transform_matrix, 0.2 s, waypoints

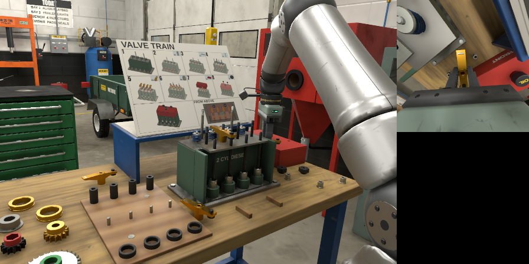R 580 -336 101, 0 0 -100, 85 -52 0, 21. Base. Camera -55 367 366, 80 -54 -26, -55 -83 4
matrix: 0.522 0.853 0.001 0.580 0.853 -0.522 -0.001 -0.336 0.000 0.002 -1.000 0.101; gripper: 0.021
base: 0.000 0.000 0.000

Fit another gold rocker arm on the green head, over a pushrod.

matrix: 0.700 0.714 0.001 0.579 0.714 -0.700 -0.001 -0.332 0.000 0.001 -1.000 0.151; gripper: 0.000
